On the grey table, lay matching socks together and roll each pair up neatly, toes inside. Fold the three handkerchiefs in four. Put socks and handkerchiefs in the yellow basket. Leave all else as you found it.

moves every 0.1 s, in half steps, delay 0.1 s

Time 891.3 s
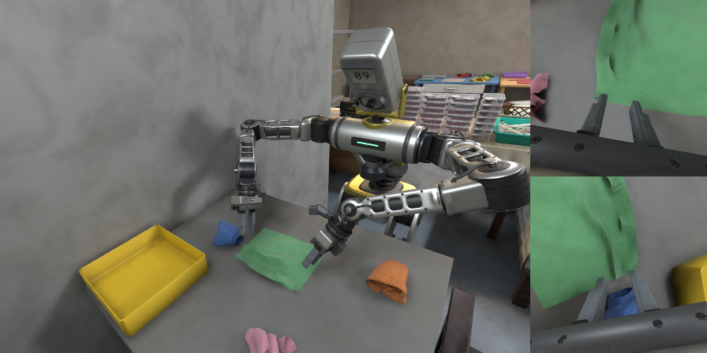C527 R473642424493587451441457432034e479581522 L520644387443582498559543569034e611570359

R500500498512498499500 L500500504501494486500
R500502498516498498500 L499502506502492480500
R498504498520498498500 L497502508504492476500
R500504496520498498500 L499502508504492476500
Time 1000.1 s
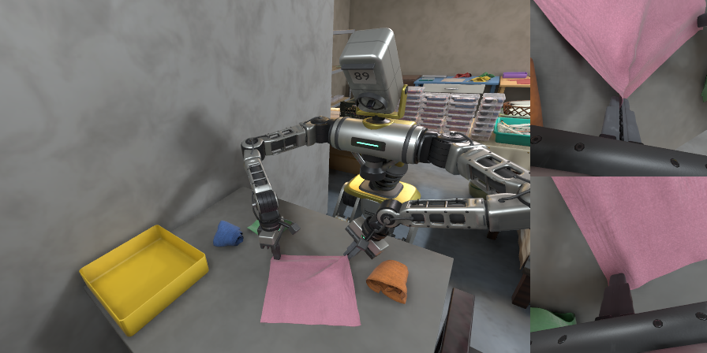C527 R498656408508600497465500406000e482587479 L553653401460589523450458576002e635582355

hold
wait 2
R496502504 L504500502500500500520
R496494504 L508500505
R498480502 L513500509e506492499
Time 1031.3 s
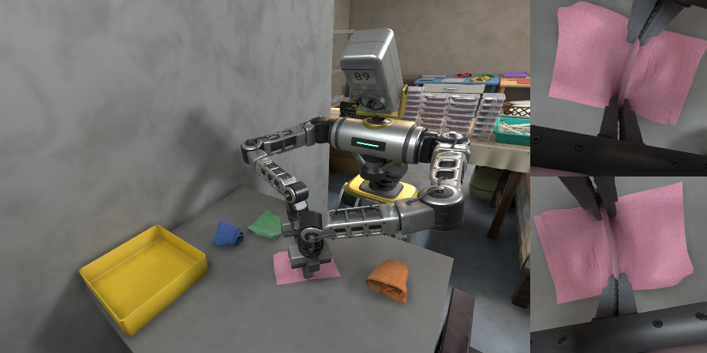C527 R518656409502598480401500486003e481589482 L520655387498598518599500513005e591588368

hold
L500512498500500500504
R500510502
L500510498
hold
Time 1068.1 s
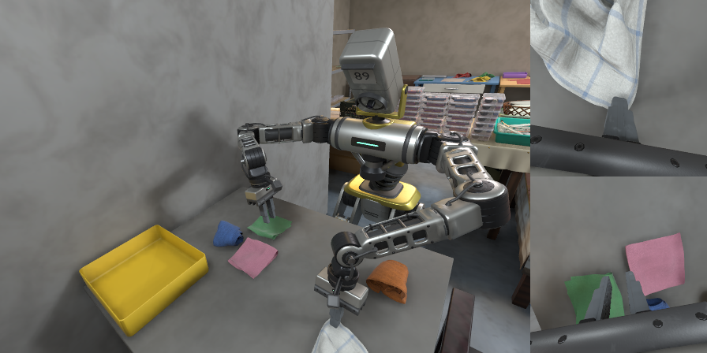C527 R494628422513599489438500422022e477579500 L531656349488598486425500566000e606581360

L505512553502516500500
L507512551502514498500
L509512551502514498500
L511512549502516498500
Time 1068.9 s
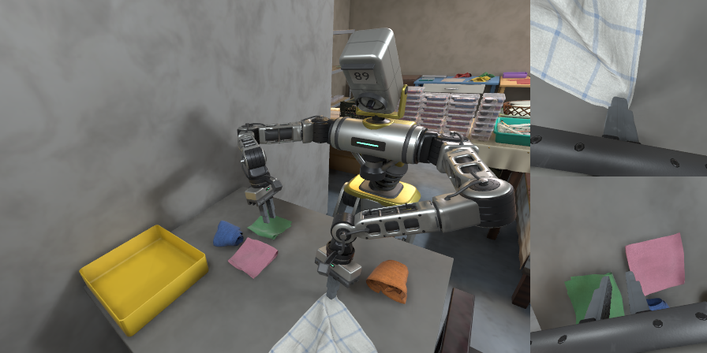C527 R494628422513599489438500422022e477579500 L533656369485598489442500581000e608580359

L524512545502514498500
L526512545502514498500
L526512545500512498500
L526514545500512498500
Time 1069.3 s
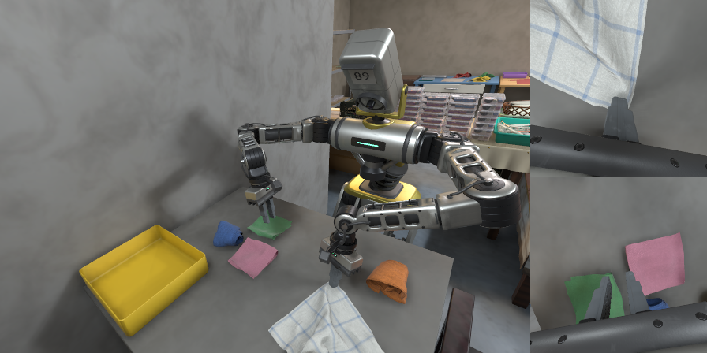C527 R494628422513599489438500422022e477579500 L537656378484598491450500586000e610579359

L528514545502512498500
L530514545502512498500
L532514543502514498500
L530514537502512496500
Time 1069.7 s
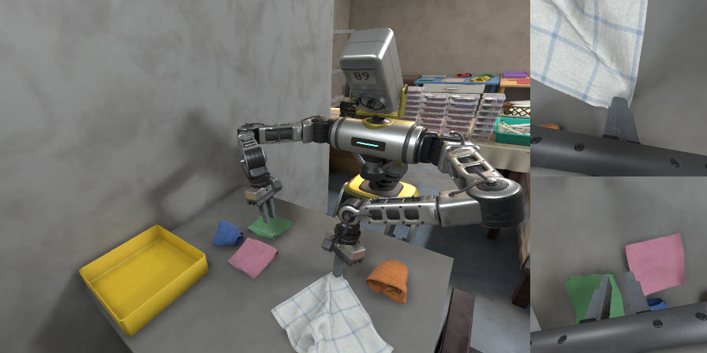C527 R494628422513599489438500422022e477579500 L542656387483598492457500590000e611579358

L524512526
L515512516500504498500
L509512509
hold
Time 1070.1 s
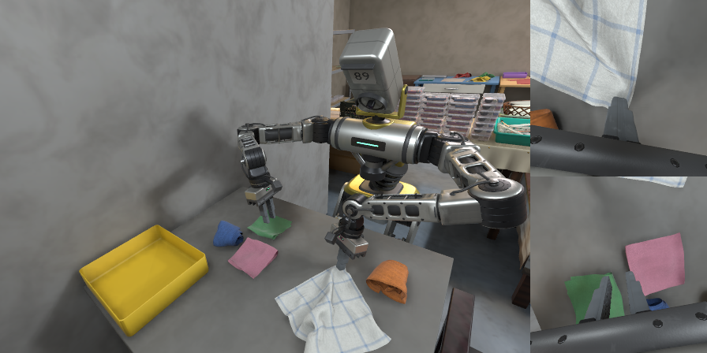C527 R494628422513599489438500422022e477579500 L546656393483598493463500593000e612579358

hold
hold
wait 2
R501500492500498500495
R502502480500494502500
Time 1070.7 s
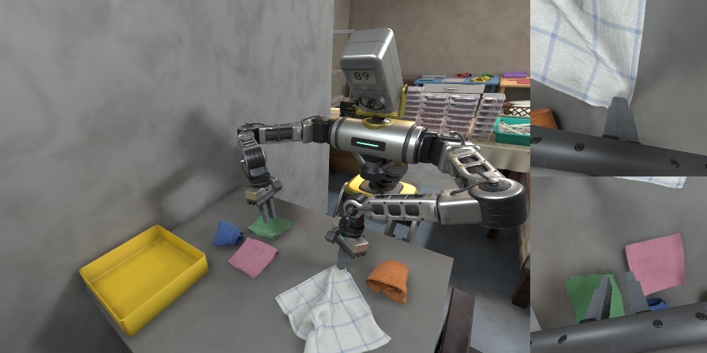C527 R494628422513599489438500422020e477579500 L546656393483598493463500593000e612579358

R504504462500486504495
R505506448497480506500
R506508442497476506497
R504510442497476506500
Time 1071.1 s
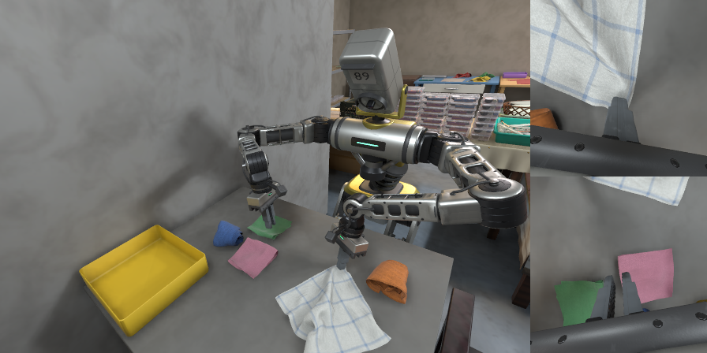C527 R495629414512599490447497415008e478579492 L546656393483598493463500593000e612579358

R506514444497478506497
R506516444497478506500
R505516446497476508500
R505516446497476508500
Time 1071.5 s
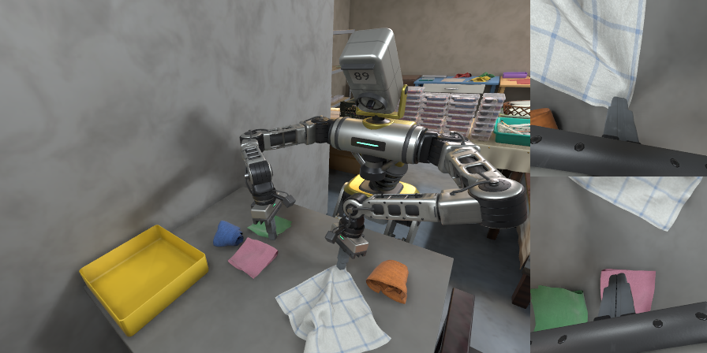C527 R496632402509599490463494407000e481581480 L546656393483598493463500593000e612579358

R507518448495478506500
R507520448495478506500e523504452
R507520448497478506500e525498454
R507520448497478506500e529502455
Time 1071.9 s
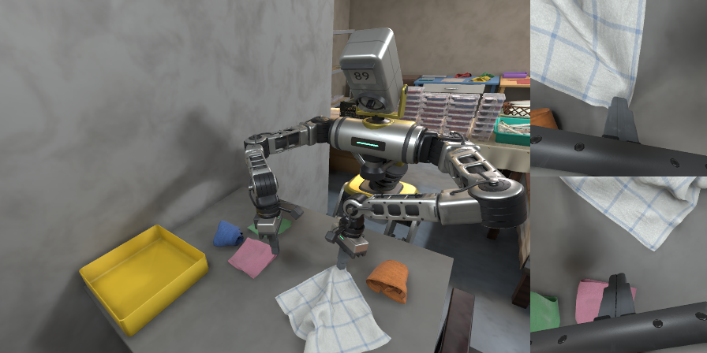C527 R497636391506599489480491402000e486582470 L546656393483598493463500593000e612579358

R507524448497480506500
R507528448497482506500
R507532448497482506500
R507534450495482506500
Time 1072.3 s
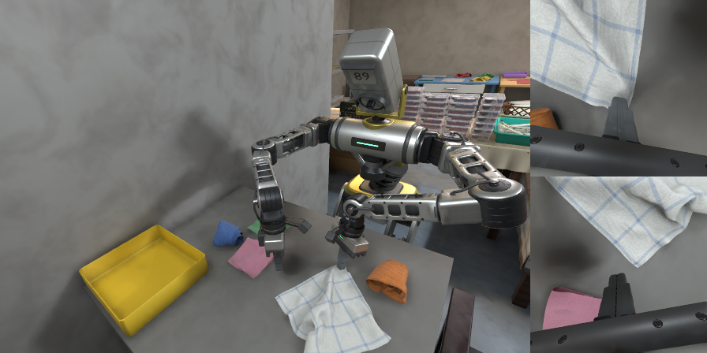C527 R499640381504599489493489401000e493583459 L546656393483598493463500593000e612579358

R507536454495482506500
R506540460497484506500
R505544468498488504500
R504546478498492502500
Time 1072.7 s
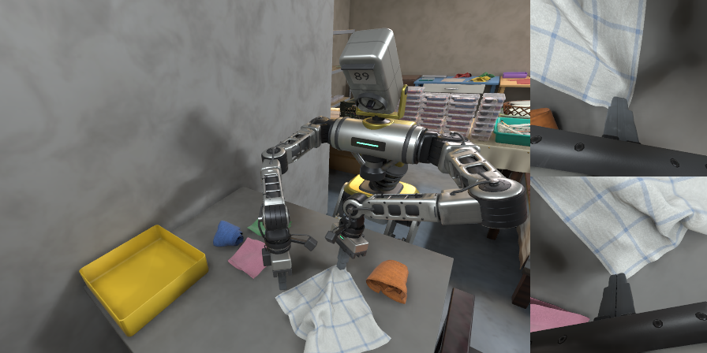C527 R501649370502599487508487401000e502588450 L546656393483598493463500593000e612579358

R499536486
R499524492500498502500
R500512496
R500504500500500500500
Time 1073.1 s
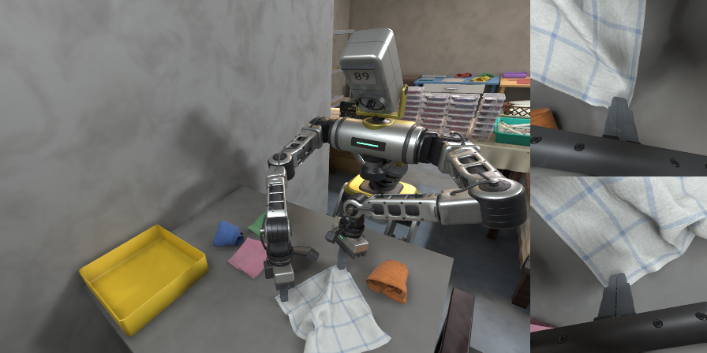C527 R501656368501599486511486402000e507592447 L546656393483598493463500593000e612579358

hold
R500500500
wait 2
R500502500
R500506500
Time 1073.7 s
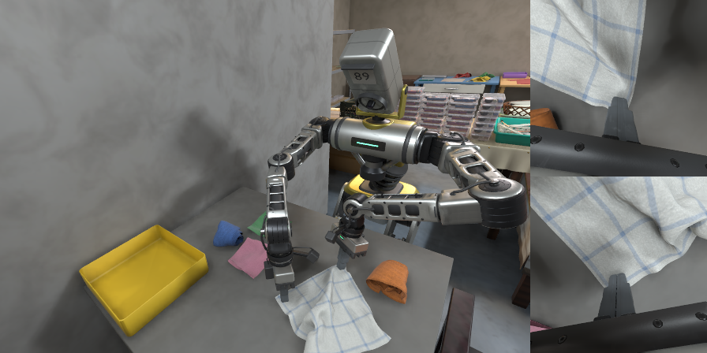C527 R501656368501599486511486402000e507592447 L546656393483598493463500593000e612579358

R498508500
R500508498
hold
R500506500
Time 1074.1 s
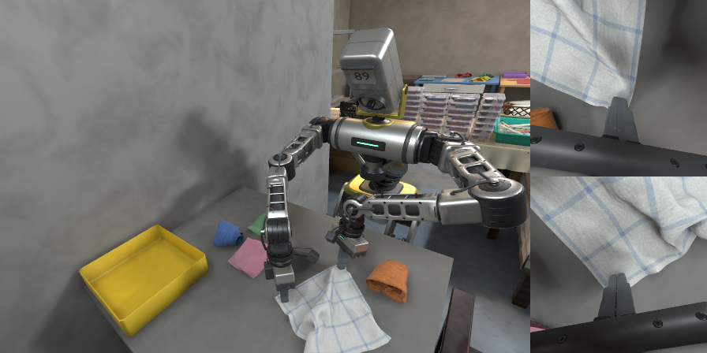C527 R501656368501599486511486402000e507592446 L546656393483598493463500593000e612579358

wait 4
R500504500
hold
hold
R500506504500502500500
R499506508500504500500 L508510503502504498500
R498506518500508500500 L512508505502510496500
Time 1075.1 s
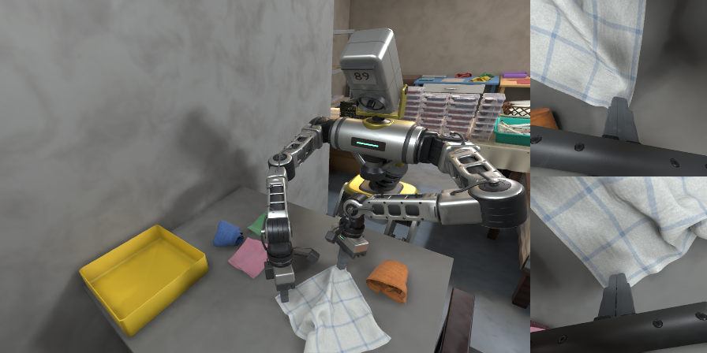C527 R501656368501599486511486402000e507592447 L546656393483598493463500593000e612579358

R495506530500514500500 L513508507500514496500
R496508538500518498500 L515508510500518498500
R498508540502518498500 L515508510502520498500
R500510540502518500500 L515508510502518498500
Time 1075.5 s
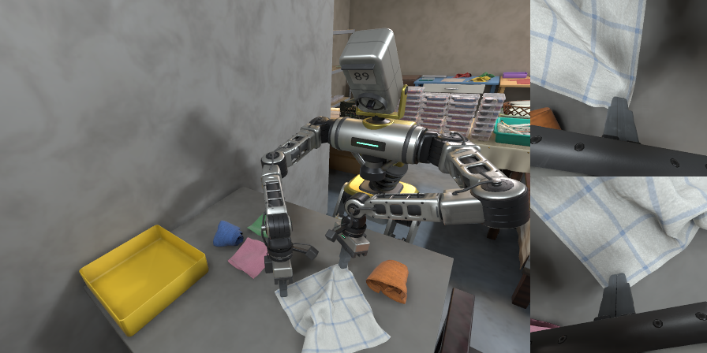C527 R501656373500599485502485401000e500592453 L548656394483598495472500596000e613579358

R500512540502518500500 L515508510500518498500
R502512542502518498500 L515508510500518498500
R504512543502516498500 L515508510500516498500
R504512543502516500500 L517508512500514498500
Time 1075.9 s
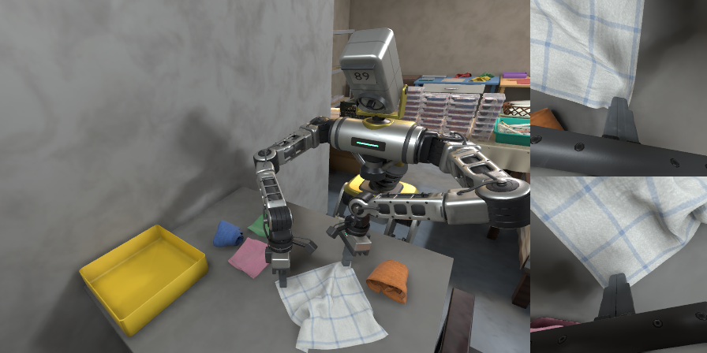C527 R501656380499599485491485402000e493592460 L550656396483599497484500599000e615579357

R506514543502516500500 L517508512500516498500
R506514543502516500500 L517508512500516498500
R508514543502516498500 L517508512500516498500
R508514543504514498500 L515508512502516498500
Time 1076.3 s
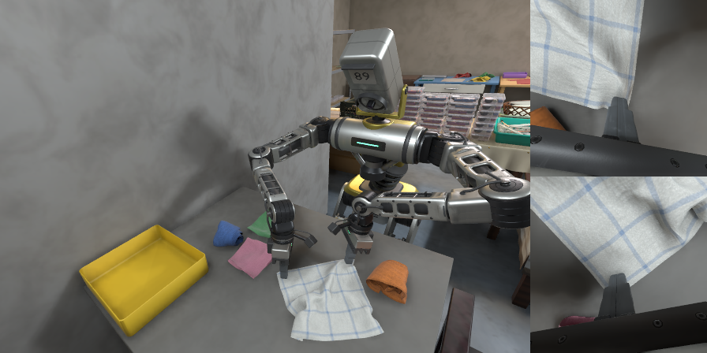C527 R502656388497599485479485403000e489592467 L553656398483599499495500600000e616579357

R508514543504514498500 L515508512502514498500
R510514543502516500500 L515506514500514498500
R510514543502516500500 L515506514500514498500
R510514543502514498500 L515506514500514500500
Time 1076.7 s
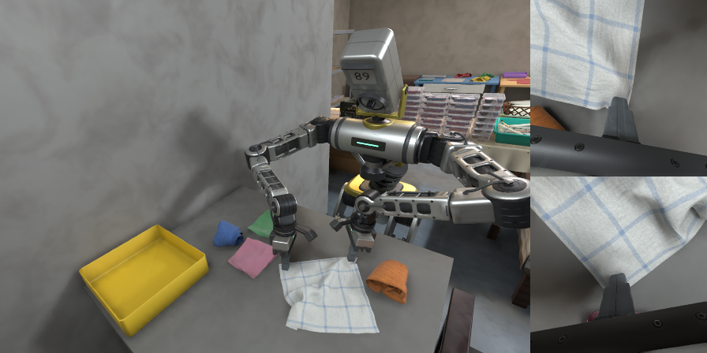C527 R504656397495599486467485407000e485592473 L556656401484599501507500600000e618579357

R512514543504514498500 L513506513502514500500
R512514543504514498500 L513506513502514498500
R512514541502514498500 L513506511500514498500
R512514541502514500500 L513506511500514498500
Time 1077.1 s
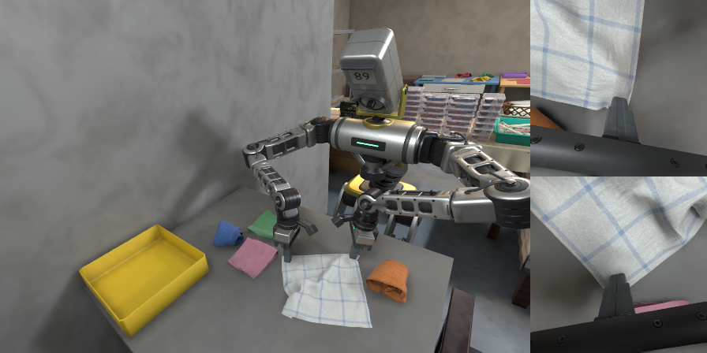C527 R506656404494599486459485410000e483592478 L558656403483599503516500599000e619579356

R512514543502514500500 L513506513500514498500
R512514543504514498500 L513506513500514500500
R514514544504514498500 L513506513500514500500
R514514542502514498500 L513506511500514498500
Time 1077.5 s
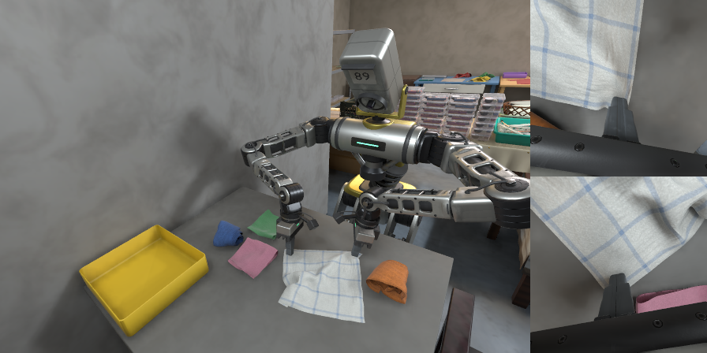C527 R509656412493599487449485415000e481593484 L561656406484599504527500596000e619579356

R516514542502514498500 L513506513500514498500
R512512537504512498500 L511506511502512498500
R509512527504508500500 L509506507502508498500
R506512517502504500500 L506506505500504500500
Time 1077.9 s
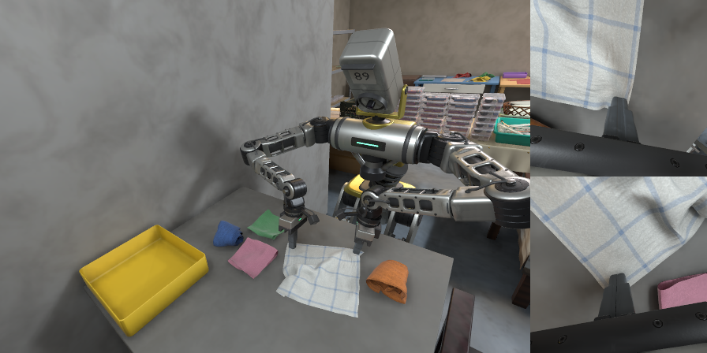C527 R512656420492599488441485420000e480593488 L563656408485599506536500593000e619579356

L504506502500502500500
R501512506
hold
hold
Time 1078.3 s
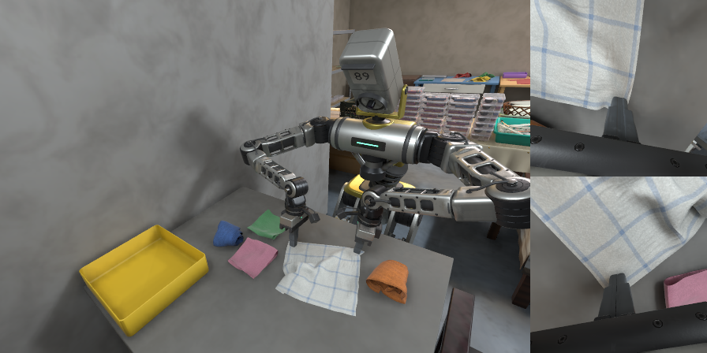C527 R512656421491599488440485421000e480593489 L563656409484599506538500593000e619579356

R502502504504502498500 L502494500500502498500
R503492506504502496500 L500484500500506498500
R504480502504502496500 L496476498500506498500
R502476500504504498500 L498476498500504498500
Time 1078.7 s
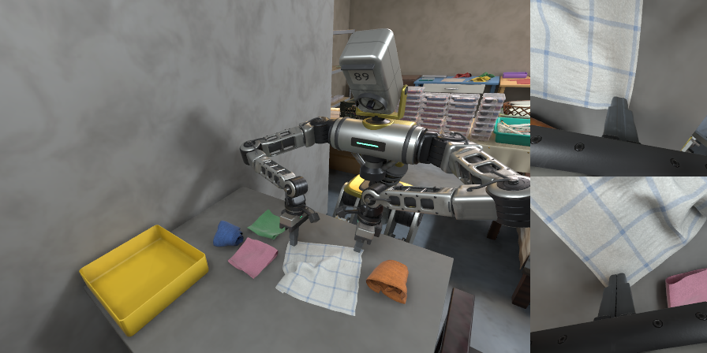C527 R513655422493599490439488422000e480593489 L563654409486599507540500592000e619578356

R502484498 L498484498
L500496500500502500500
hold
hold
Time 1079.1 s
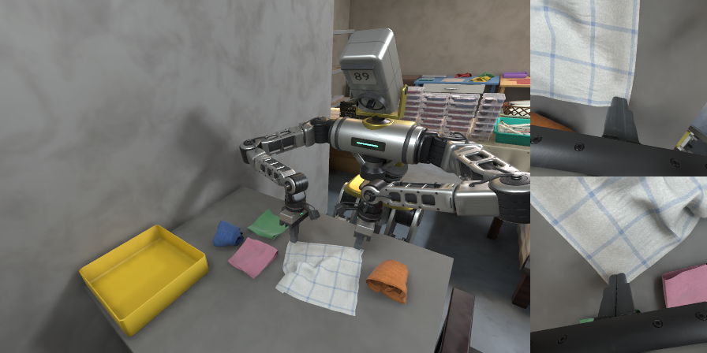C527 R513652422493599492438489423000e480592488 L563651408486599507542499591000e620576356

hold
R502496502500502500540 L499496494500504500540
R504490504500506498540 L495488485498508498540
R505478507502514498540 L492476475498516498540
R509470509502520498517 L489468465498524498500
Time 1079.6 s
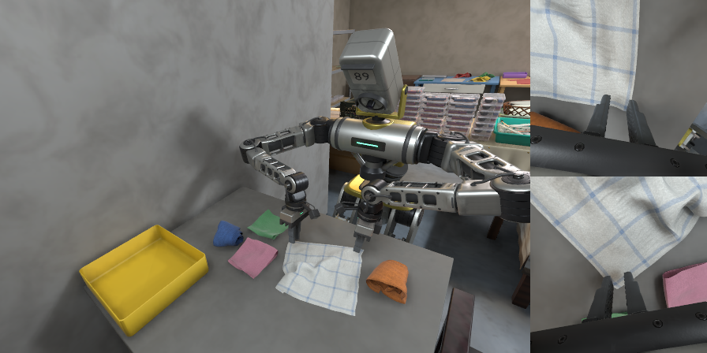C527 R513651422493599492436489424033e480591488 L563650407487599507544500590039e620575356

R513466507502522498500 L486466460498526498500
R513468507502522496500 L484468462498526498500
R511474507502522496500 L484472462498526498500
R512478505502522496500 L481478464498528498500e500484502
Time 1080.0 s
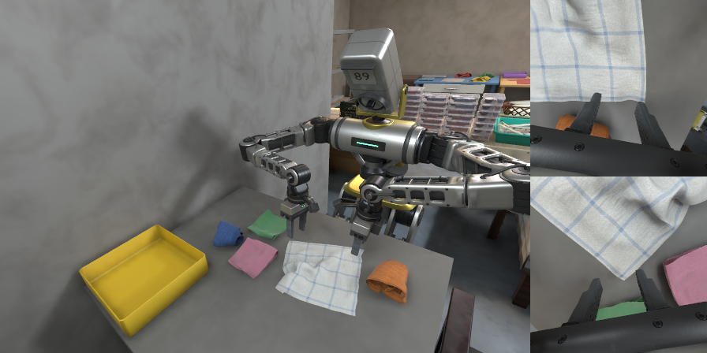C527 R516644424494600494425492434050e480589487 L560643399490599508560500580050e624571356

R514486505502522496500 L481486466496528498500
R514492505502522498500 L479492468496526498500
R514498503502520498500 L477496470496526500500
R514500501500520498500 L475500471496528500500
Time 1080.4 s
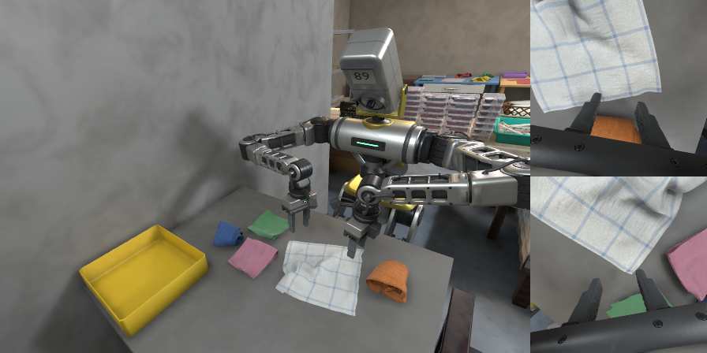C527 R518641425495600497416494446050e480588486 L556640393493599508573500568050e623569357

R514500501500520498500 L473500473496528500500
R516500500500520498500 L470500475498526500500
R518500500500520498500 L470502475498526500500
R518502500500520498500 L470502475496526500500
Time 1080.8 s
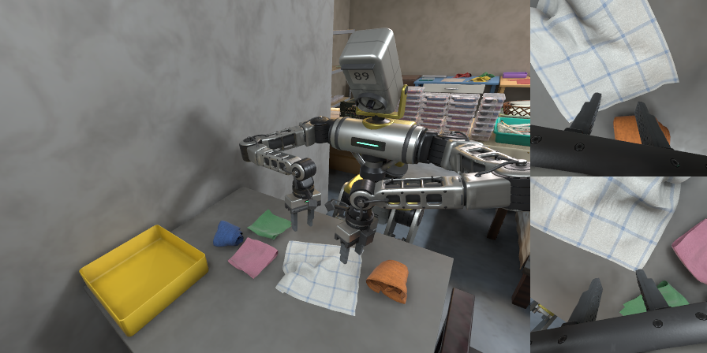C527 R522641425496600498408496461050e480588484 L550639386495600507587501550050e619570357

R518500498500518498500e503498488 L468500475496528500500
R520500496500518498500e506494482 L468500477496528500500
R520500496500520498500 L468500479496526500500
R520500496502520498500 L468500479496526500500
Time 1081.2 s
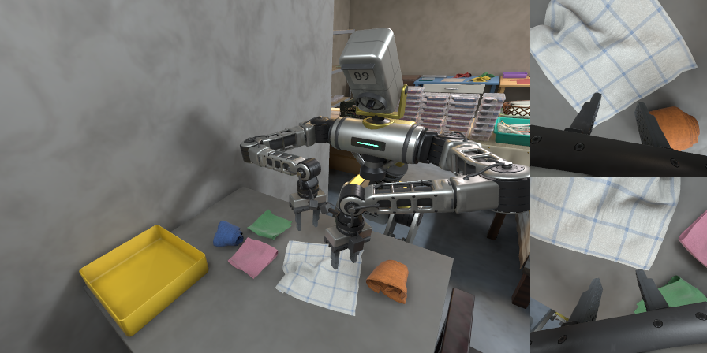C527 R526641425497600498403497475050e481588482 L543640381497600505595501531050e613571358

R521500494500520498500 L466500479496526500500
R521500492500520498500 L466500481496526500500e471496511
R519500494500520498500 L468500481496526500500
R517500492500518498500 L468500481496528500500
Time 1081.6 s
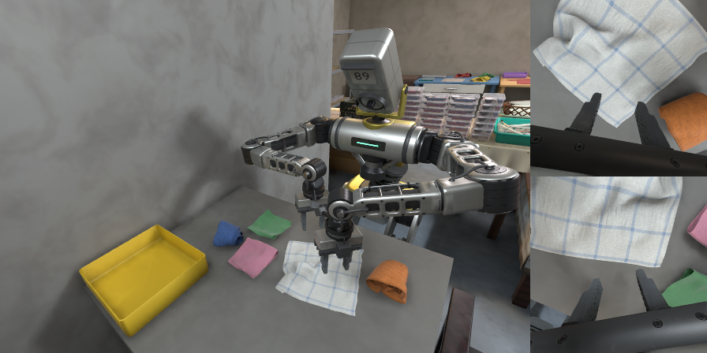C527 R530641424499600499401498490050e483589478 L536640376499600503599501512050e607572360

R517502490500518498500 L468500483498528500500
R517500490500520498500 L468500483498526500500
R517500492500520500500 L469502485496526500500
R515502489500520500500 L471504485496526500500
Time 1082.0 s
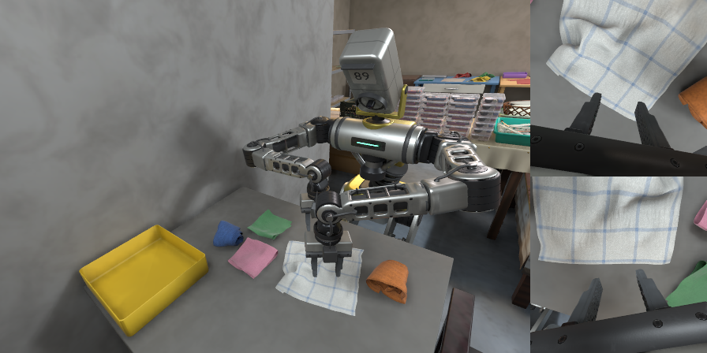C527 R534641422500600500400500504050e484590474 L529639372500600502600501492050e600573363

R515512487500518500500 L471512487498528500500
R515520487500518500500 L469522489500528500500
R515530487500518498500 L469534493500526500500
R513534487500516498500 L471540493500524502500
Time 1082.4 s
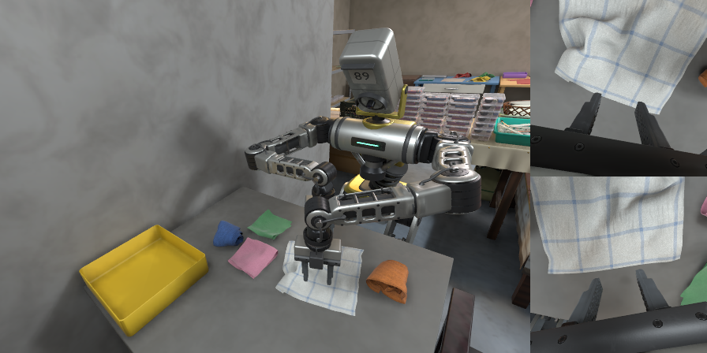C527 R537643419499600500402499518050e486591470 L523642370500600500596500471050e594576366

R509528489500512500500 L478534496500520502500
R507518493500508500500 L486520497498512500500
L494508499498506500500
R500502500 L498502500
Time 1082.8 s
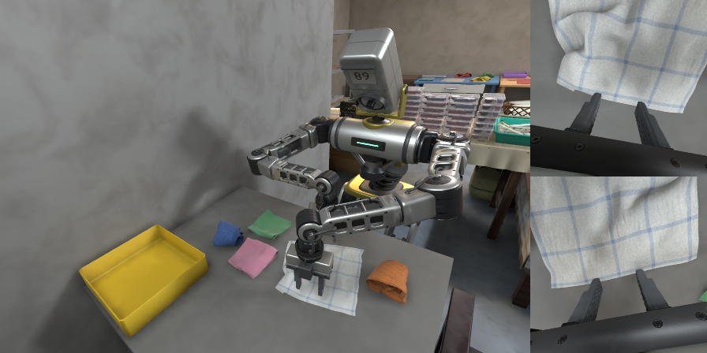C527 R539649417500600500404500528050e488595468 L518649369500600500591500458050e589581369

hold
hold
R500504500 L500504500
R500508500 L498508500
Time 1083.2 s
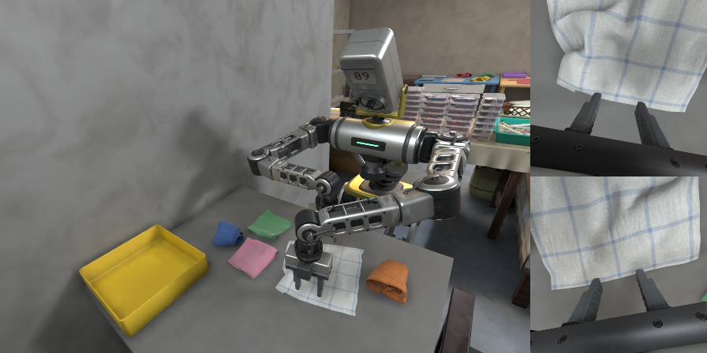C527 R540649417500600500404500528050e488595468 L518649368500600500590500457050e589581369

R500516500 L498516502
R498522498 L498522502
R500524498498502502500 L498524502e491508505
R500524500 L496524502e495506506
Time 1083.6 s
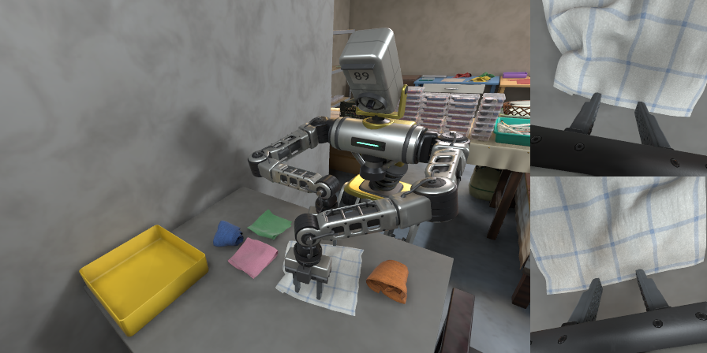C527 R539653417500600500404500528050e489597468 L517653369500600500590500457050e588583370

R500518500500500500500 L498518502
R498512500 L500512500
L498504500
hold
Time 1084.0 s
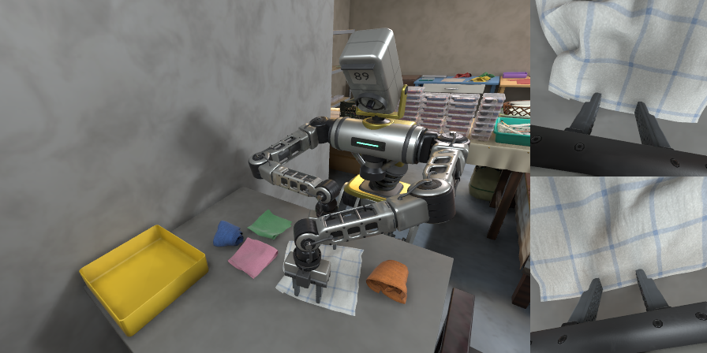C527 R539656417500600500404500528050e489599469 L517656369500600500590500457050e587584371

hold
hold
R500502500 L500502500
R500504500 L500506500
R500506500 L500508500
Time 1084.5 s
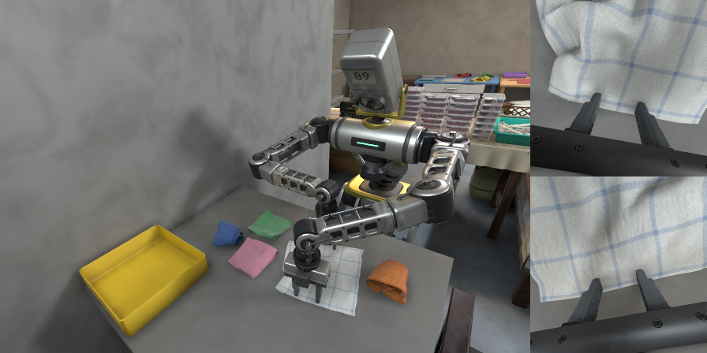C527 R539657417500600500404500528050e489599469 L517657369500600500590500457050e587584371

L500510500
R500506500
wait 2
L502508500502500500500
hold
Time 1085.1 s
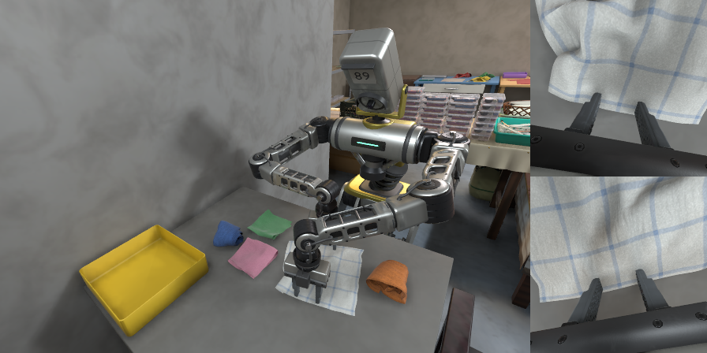C527 R539657417500600500404500529050e489599469 L517657369500600500590500457050e587585371

hold
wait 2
R500506500500500500496 L500508500500500500496
hold
R500504500500500500496 L500508500500500500496
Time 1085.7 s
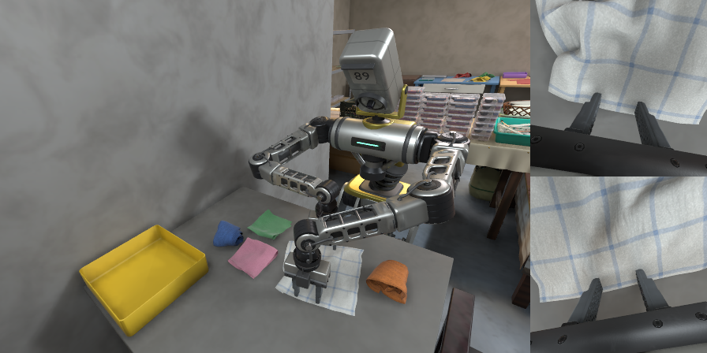C527 R539657417500600500404500529048e489599469 L517657369500600500590500457048e587585371

R500504500500500500496 L500508500502500500496
R500504500500500500496 L500508500502500500496
R500506500500500500496 L502506500500500500496
R500506500500500500496 L502506500500500500496
